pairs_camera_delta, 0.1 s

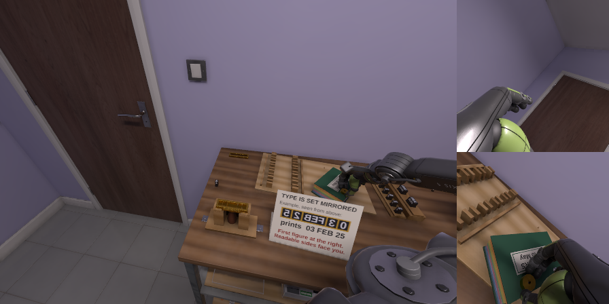R 424 139 661, 1 81 58, 15 -57 81, 23, tips 15 29 124, 23 67 125, 6 67 125, -10 40 65, -21 39 59. L -492 79 28, 14 -68 72, 92 36 16, 96, tips 15 12 123, 21 -106 124, 4 -106 125, -13 -107 122, -28 -104 102. Base. Head -33 36. Camera 574, 0 -81 -59

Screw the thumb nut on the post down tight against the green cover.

R: position x=+0 y=+3 z=+3 grip=+6 thumb thumb_x=+0 thumb_y=-4 thumb_z=+1 index index_x=+0 index_y=+1 index_z=+0 middle middle_x=+0 middle_y=+2 middle_z=+1 ring ring_x=+0 ring_y=+0 ring_z=+1 little little_x=+0 little_y=+0 little_z=+1 | L: position x=+0 y=+0 z=+0 rotation rx=-0.1 ry=+0.1 rz=-0.1 | base forward=+0 left=+0 turn_left=+0.0 | head pan=+0.2 tilt=-0.1
